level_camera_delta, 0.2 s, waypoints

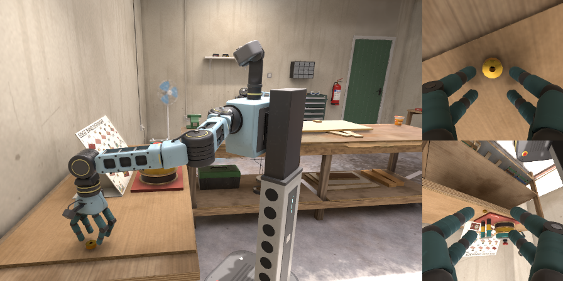R 125 297 1601, -46 74 -49, 73 0 -69, 46, tips 19 -31 131, 19 31 131, -19 30 131, -19 -31 131. L -332 459 638, 0 100 0, -97 0 24, 42, tips 19 29 131, 19 -29 131, -19 -29 131, -19 29 131. Base. Camera 1322, 0 26 97, 100 -2 0

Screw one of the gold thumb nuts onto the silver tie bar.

R500500500500500500501t500500500i500500500m500500500r500500500 L501512500500500500501t500500500i500500500m500500500r500500500 B500500500
